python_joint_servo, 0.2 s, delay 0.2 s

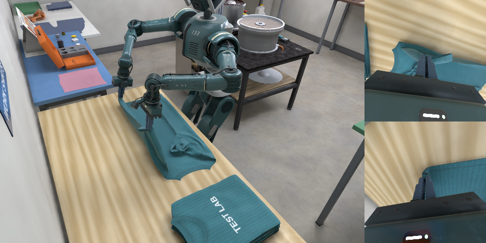R joints 83 29 -106 92 -111 64 -23, 515 -113 873, 24 2 -97, -97 -5 -24, 5. L joints 100 68 -101 94 89 -80 34, 494 402 1017, 15 2 -99, 13 -99 0, 4. Torso joints 442. Base. Camera 734 1287 1751, -32 -72 -61, -92 39 2
right.servo_j([1.442, 0.512, -1.847, 1.602, -1.931, 1.126, -0.407])
right.gripper.move(0.005)
left.servo_j([1.740, 1.186, -1.771, 1.638, 1.548, -1.397, 0.587])
left.gripper.move(0.004)
torso.move(0.442)
base.move(0.000, 0.000, 0.000)

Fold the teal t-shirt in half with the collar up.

right.servo_j([1.440, 0.423, -1.844, 1.499, -1.898, 1.116, -0.448])
right.gripper.move(0.006)
left.servo_j([1.728, 1.193, -1.765, 1.570, 1.545, -1.394, 0.539])
left.gripper.move(0.006)
torso.move(0.444)
base.move(-0.013, -0.014, -0.018)
